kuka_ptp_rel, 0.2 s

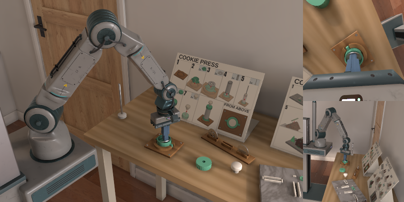R joints 49 34 19 117 -20 33 -84, 429 -246 53, -1 0 -100, -93 37 1, 0. Torso joints 555. Base. Camera -411 -952 887, 63 58 -52, 67 -74 -3

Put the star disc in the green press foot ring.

PTP_REL {A1 0.39, A2 0.05, A3 0.04, A4 -0.22, A5 0.05, A6 0.18, A7 -0.43}
